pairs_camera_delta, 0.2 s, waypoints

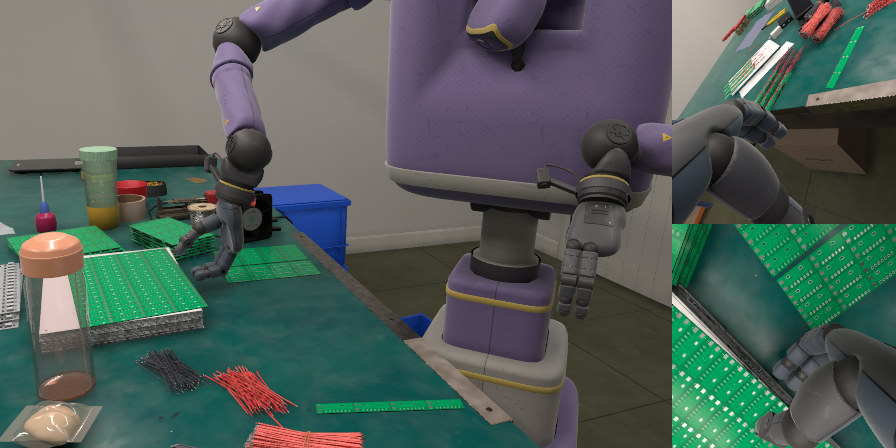R -237 59 951, -74 61 -26, 44 74 51, 37, tips 17 15 106, 26 67 107, 7 67 107. L 306 86 745, -3 96 28, 39 -25 88, 83, tips 17 11 104, 26 -92 107, 7 -92 107. Camera 1135, 3 -96 -28

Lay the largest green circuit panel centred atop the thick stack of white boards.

R: position x=+22 y=-15 z=+8 grip=+18 thumb thumb_x=+0 thumb_y=-9 thumb_z=+0 index index_x=+0 index_y=+9 index_z=-1 middle middle_x=+0 middle_y=+7 middle_z=+0 | L: position x=+0 y=+0 z=+0 rotation rx=+0.0 ry=+0.0 rz=+0.1
